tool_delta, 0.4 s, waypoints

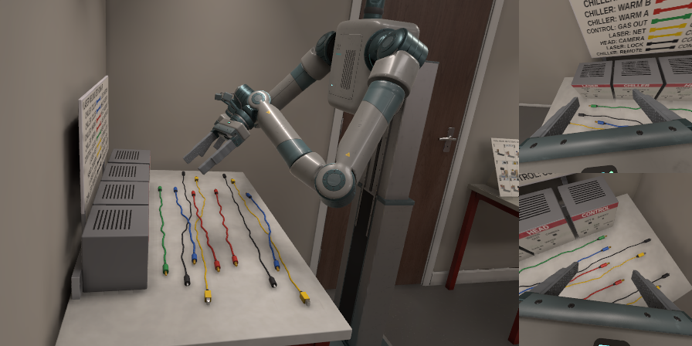R -155 391 1531, -47 87 16, 33 0 95, 128. L -149 327 1102, -65 66 -39, -45 8 89, 128. Base. Camera 598, 3 29 96, 99 -11 0

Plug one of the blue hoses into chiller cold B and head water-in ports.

R500500500 L437411507519462462500 B500500500
